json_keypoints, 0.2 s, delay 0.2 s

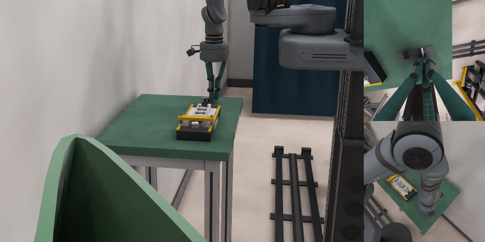R 383 -121 24, 0 0 -100, 51 -86 0, 8. Camera 174 1561 490, 18 -93 -31, -98 -19 -1
{"arm": {"points": [383.0, -120.6, 143.8, 376.1, -108.9, 23.8, 390.5, -132.9, 23.9]}}

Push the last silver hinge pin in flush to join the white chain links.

{"arm": {"points": [381.7, -117.2, 158.3, 375.5, -106.5, 38.3, 388.6, -128.6, 38.4]}}
